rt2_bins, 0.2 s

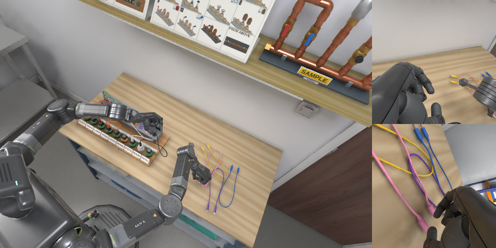R 590 -334 884, -31 -22 -93, 47 -88 5, 7, tips 17 31 107, 18 63 108, 7 43 74, -10 40 66, -21 39 59. L 567 -39 1118, 5 -68 -73, -100 -8 1, 8, tips 18 -30 106, 18 -63 107, 7 -44 74, -10 -40 66, -21 -39 60. Base. Camera 151 -430 2035, 49 28 -83, 63 -77 10

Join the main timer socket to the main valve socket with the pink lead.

0 128 128 122 128 128 128 232 128 127 128 128 129 128 128 128 128 128 128 128 128 128 128 128 128 128 128 128 128 233 128 128 128 128 128 128 128 128 128 128 128 128 128 128 128 128 128 128
